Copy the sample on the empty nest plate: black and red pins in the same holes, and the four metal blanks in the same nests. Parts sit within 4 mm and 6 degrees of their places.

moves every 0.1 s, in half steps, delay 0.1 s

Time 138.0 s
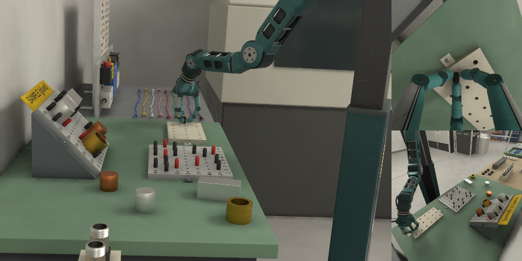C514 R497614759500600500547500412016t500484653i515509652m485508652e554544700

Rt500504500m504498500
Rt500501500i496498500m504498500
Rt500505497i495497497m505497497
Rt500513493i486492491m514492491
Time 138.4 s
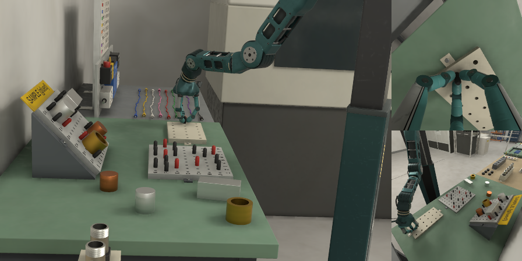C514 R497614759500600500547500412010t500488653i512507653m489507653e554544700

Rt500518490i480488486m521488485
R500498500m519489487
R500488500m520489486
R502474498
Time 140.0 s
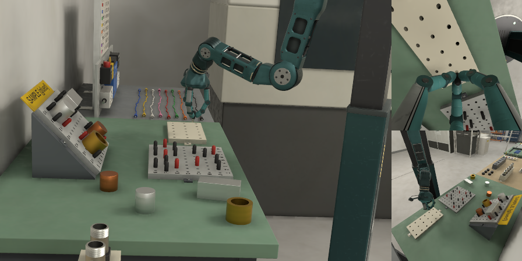C514 R505599714499600501560501420006t500490652i511506651m490506651e576556675

R518502391500490498500
R518502393500488500500
R518502393498488500500
R519506395498490498500
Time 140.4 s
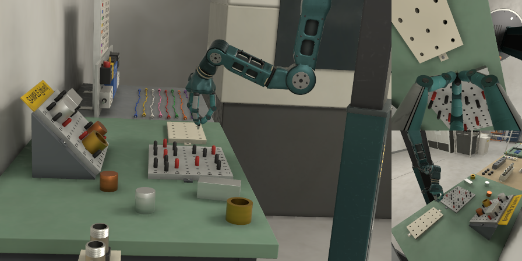C514 R510599690499600501566501425006t500490652i511506651m490506651e586557670

R516520407498492498500
R513538428498492500500
R507544459
R500538486
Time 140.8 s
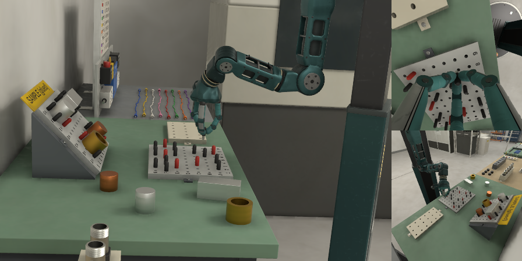C514 R514604670500600501571501430006t500490652i511506651m490506651e590557670

R500522498
R500508500
R500502500498500500500
hold
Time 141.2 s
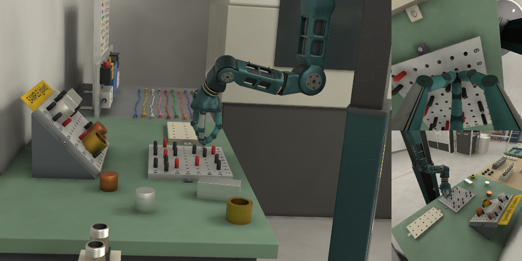C514 R514609668500600501572501430006t500490652i511506651m490506651e591557670

hold
hold
R500504502
R498508502
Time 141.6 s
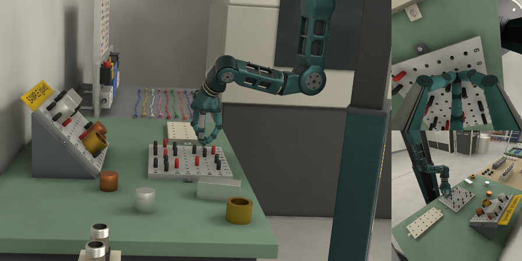C514 R514609668499600500572500430006t500490652i511506651m490506651e591557670

R498510500
R500508500
R500508500
R500510500
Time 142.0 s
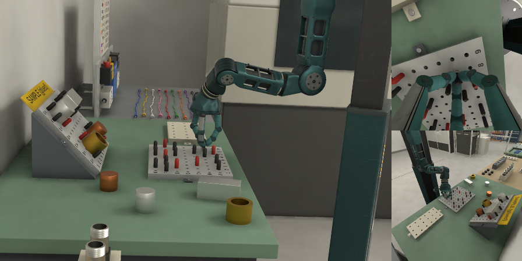C514 R514611668499600500572500430006t500490652i511506651m490506651e591557670

R500510500
R500508500
R500508500
R500508500
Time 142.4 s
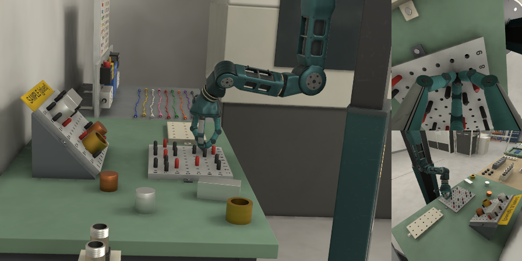C514 R513613668499600500572500430006t500490652i511506651m490506651e591557670

R500506500
hold
hold
Rt500512494i485491491m515491491
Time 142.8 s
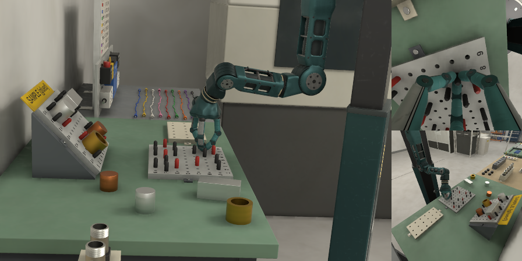C514 R513614668499600500572500430006t500490652i511506651m490506651e591557670

R500498500t500504498i495497497m505497497
Rt500499500i501500500m499500500
R500496500t500499500
R500492500t500499500i501501500m499501500
R500486500t500498499i502501499m498501499
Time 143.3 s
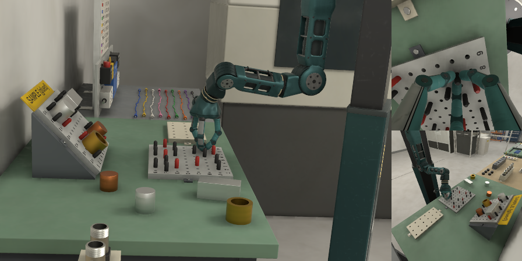C514 R513614668499600500572500430010t500488653i512507652m489507652e591557670

R500474500t500493500i505503500m495503500
R500460500t500488500i510506500m490506500
R500444500t500484500i514508501m486508501
R500436500t500483500i516509501m484509501
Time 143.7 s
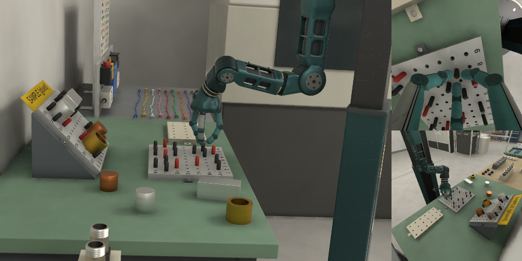C514 R513608668499600500572500430022t500481652i517510652m484510652e591557670

R500446500t500484500i515508500m486508500
R500462500i508505500
R500480500m495503500
hold
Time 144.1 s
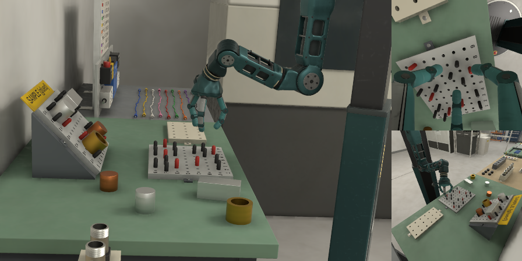C514 R514597668499600500572501430061t500461652i534520652m467519652e589557670

hold
hold
B500500503
B500500510
B500500520
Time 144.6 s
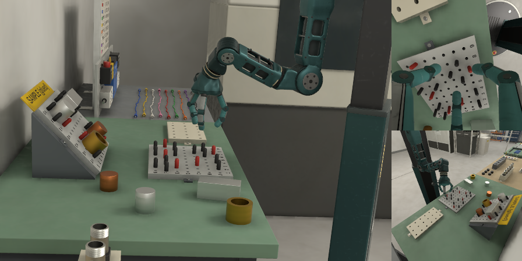C514 R514596668499600500572500430064t500459652i535520652m465520652e588557670

B500500531
R500500498 B500500541
B500500550
B500500558
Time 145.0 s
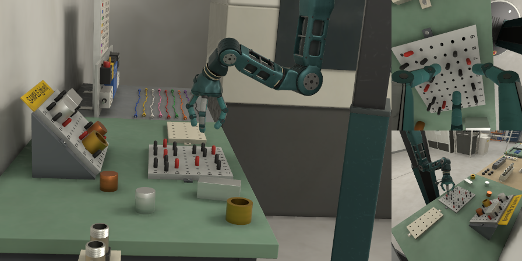C514 R513596659499600500578500437064t500459652i535520652m465520652e588557668

B500500565
B500500570
B500500574
R500500498 B500500577
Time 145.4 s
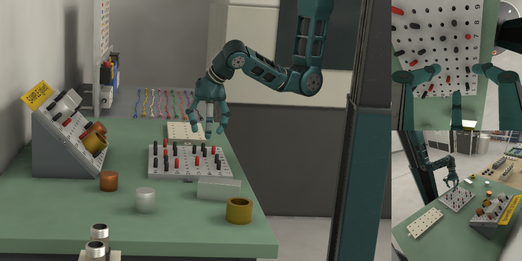C514 R516596641500600500588500453064t500459652i535520652m465520652e587557664

B500500578
B499500578
B499500576
B500500573
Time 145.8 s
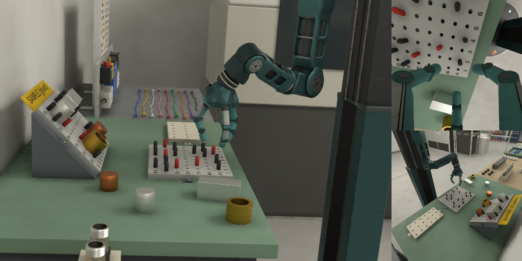C514 R523596620500600500597500476064t500459652i535520652m465520652e587557659

B500500569
B500500563
B500500556
R499500502 B500500548
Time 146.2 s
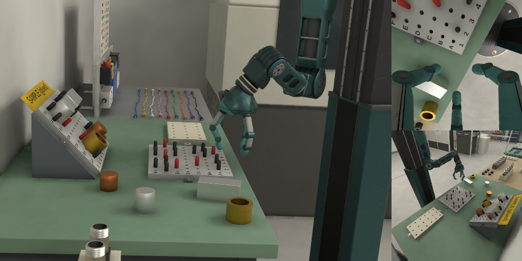C514 R534596603500600500600500497064t500459652i535520652m465520652e588557654

B500500538
B500500528
B499500518
R499500501 B500500508
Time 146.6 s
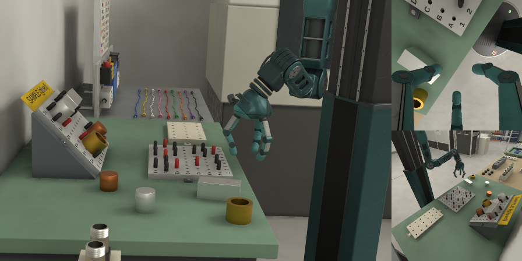C514 R542596594500600500600500509064t500459652i535520652m465520652e589557652

B505500510
B513500524
B522501541
B529502553
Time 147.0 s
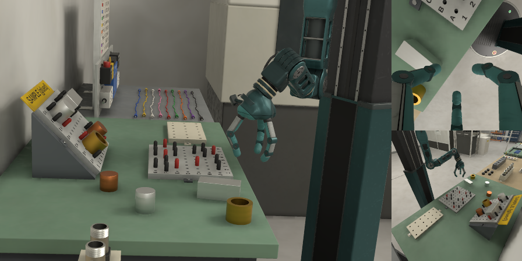C514 R544596591499600499599501514064t500459652i535520652m465520652e587557650

B532502557
R499502496 B531502553
B525501544
B517501530
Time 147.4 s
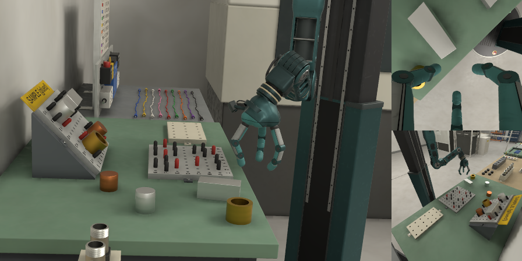C514 R545596573500600500595500530064t500459652i535520652m465520652e579557640

B507500513
R502496506
hold
hold
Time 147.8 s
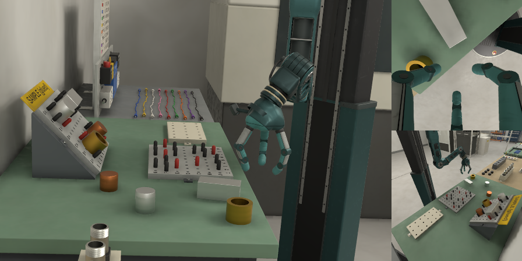C514 R546596567500600500593500535064t500459652i535520652m465520652e576557636

hold
hold
R482506505t500494500i505503500m495503500 B500500500
R464510514t500489500i510506500m491505500
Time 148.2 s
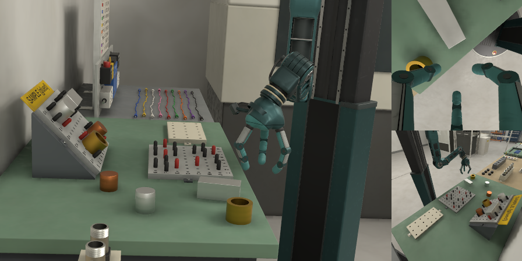C514 R546596568500600500594500535064t500459652i535520652m465520652e576557636

R440514521500498500500t500491500
R424518527m495503500
R423522525i502501500
R433522521
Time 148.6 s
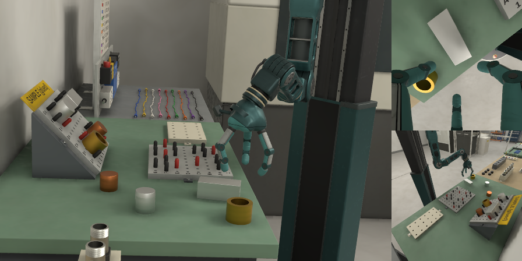C514 R534599572500600500593500536084t500449652i544525652m457525653e576557637

R452522514499498503500
R472520508
R489512505
R498504501500500500500
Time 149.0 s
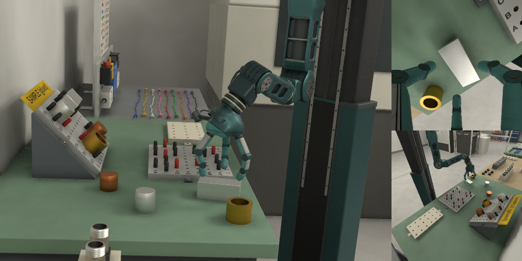C514 R523604575500600500593500537085t500449652i544526652m456525653e576557636

hold
hold
R498518501
R498536504
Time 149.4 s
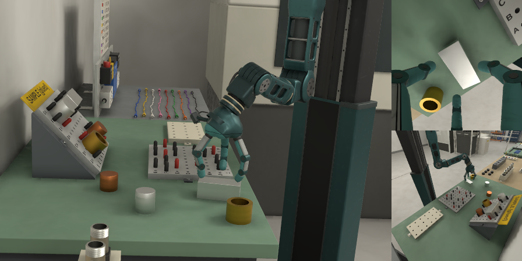C514 R522604575500600500593500537085t500449652i544526652m456525653e576557636

R498540504
R498534501
R500520500
R500506500
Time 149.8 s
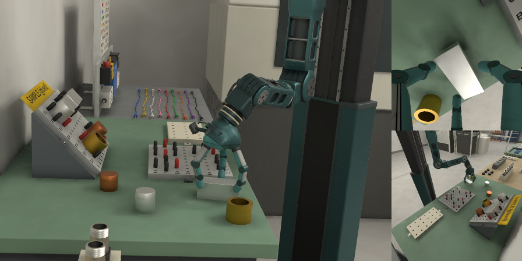C514 R522612576500600500593500537085t500449652i544526652m456525653e576557637

hold
hold
Rt500506500i495497500m505497500
Rt500511500i490494500m510494500
Rt500512500i490494500m510494500
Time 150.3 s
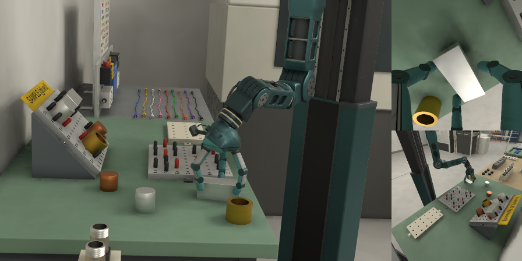C514 R522613576500600500593500537079t500452652i542524652m458524653e576557637

Rt500512500i490494500m511494500
Rt500512500i490494500m511494500
Rt500506499i492495498m508495498
Rt500518493i474485490m523487490
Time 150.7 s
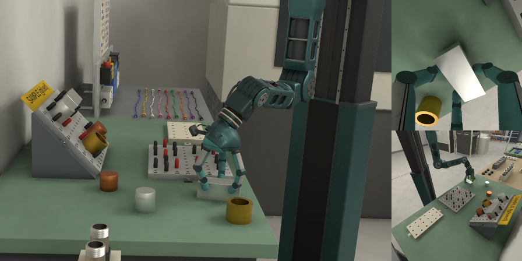C514 R522613576500600499593500537059t500464653i535520653m468518653e576557637

Rt500530485i460477477m536479477
R501496502t500531484i456475473m538478475
R500490500t500525487m532481478
R499476498t500518491m527485482
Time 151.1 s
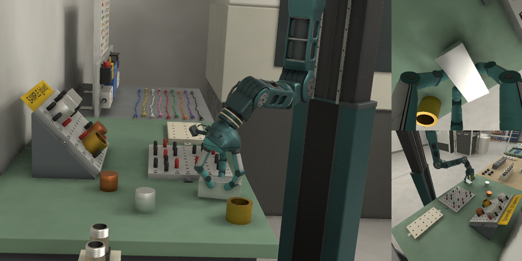C514 R522613576500600500593500537042t500479647i540523653m482510647e576557637

R499458498t500514493m523487484
R494442509500504500500
R486428526500512500500
R476440548500522500500
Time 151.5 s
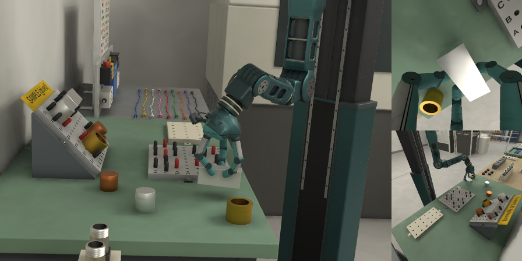C514 R521603577500600499594500535040t500480646i540523653m483510647e576557637

R466468566500530500500
R463488576502536499500
R461494577503538501500
R460498575501536502500
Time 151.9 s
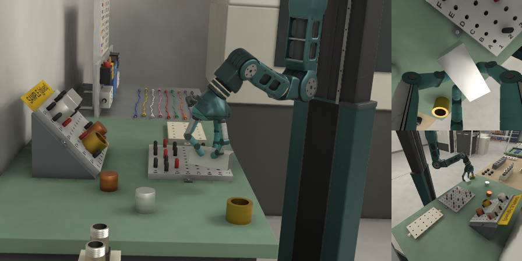C514 R514597592500600499599500512040t500480646i540523653m483510647e577557638

R460498575501536502500
R461496577503538501500
R461496577503536501500
R461498577502536499500
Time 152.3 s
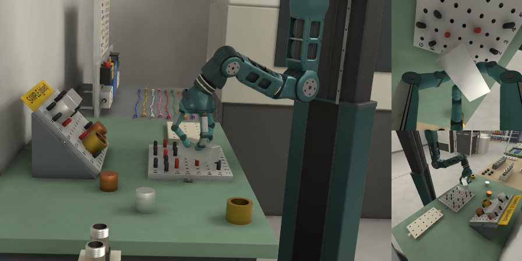C514 R505597609500600499599500483040t500480646i540523653m483510647e578557638

R461498577502536499500
R460496575503536501500
R458494576503538501500
R460496575503538501500
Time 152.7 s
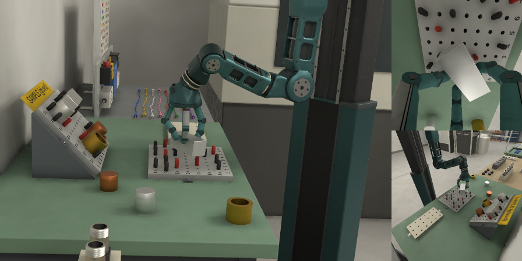C514 R496598626500600499590500457040t500480646i540523653m483510647e574557637

R460496575503536501500
R461496577503536501500
R461496577500536500500
R463496573500534500500
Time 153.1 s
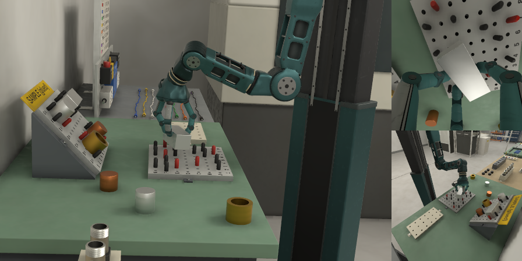C514 R487598643500600499574500433040t500480646i540523653m483510647e566557636

R465496565503532501500
R472502553503526501500
R480506536502518499500
R491506520502510499500
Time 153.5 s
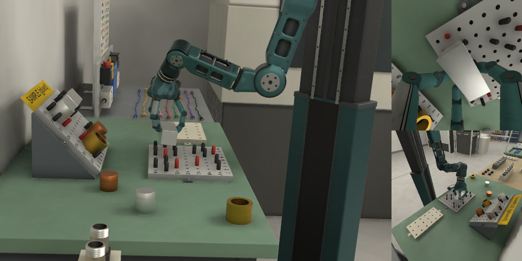C514 R480599656499600500558500419040t500480646i540523653m483510647e556555638

R497500507
hold
hold
hold
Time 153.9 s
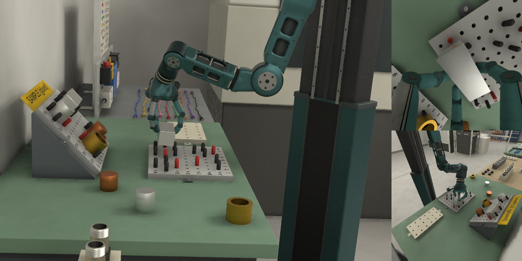C514 R480600658499600500556500417040t500480646i540523653m483510647e554555639

R500496500499500498500
R498498504497504492500
R494500506496508486500
R495504503
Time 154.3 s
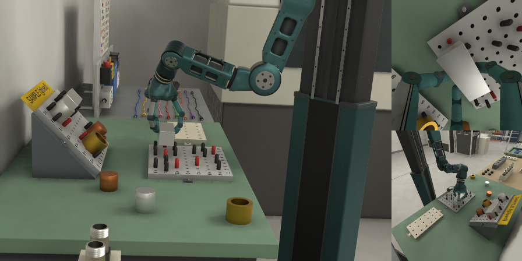C514 R479600658503600499554497416040t500480646i540523653m483510647e553554639

R498506501
R502506499499500498500
R503504501
R500504500
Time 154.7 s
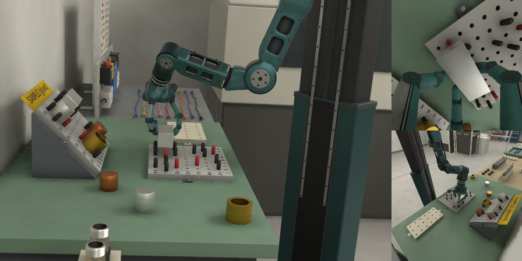C514 R479602658506600497553494415040t500480646i540523653m483510647e550553639

R500506500
R500506500
R502506499
R502506499
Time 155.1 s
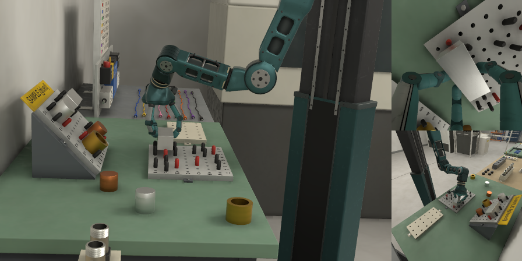C514 R479604659506600497552494415040t500480646i540523653m483510647e550553639

R500506500
R500506500
R500506500
R500506500
